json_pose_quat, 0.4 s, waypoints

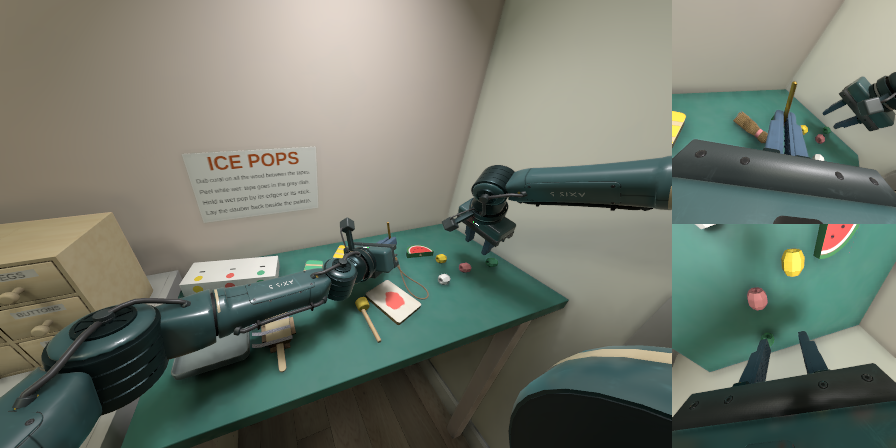R 428 -569 73, 21 -42 -88, 98 4 21, 40. L 501 -342 89, 46 -88 -11, -82 -47 33, 4. Base. Camera 113 -35 400, 81 -33 -48, -38 -92 0
{"right": {"position": [0.428, -0.569, 0.073], "rotation": [0.229, 0.688, 0.684, -0.078], "gripper": 0.040}, "left": {"position": [0.501, -0.342, 0.089], "rotation": [0.436, 0.692, -0.274, 0.506], "gripper": 0.004}, "base": [0.000, 0.000, 0.000]}

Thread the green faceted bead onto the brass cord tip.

{"right": {"position": [0.415, -0.593, 0.061], "rotation": [0.156, 0.772, 0.602, -0.132]}, "left": {"gripper": 0.000}}
